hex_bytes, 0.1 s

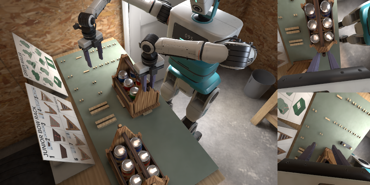R -246 764 842, 0 100 0, 65 0 76, 73. L 47 733 621, 0 100 0, 87 0 50, 32. Base. Camera 967, 0 78 62, 100 0 0

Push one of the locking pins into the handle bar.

7F08D28697FC80281DBDB7E77FF6EC800800800BF8800800800
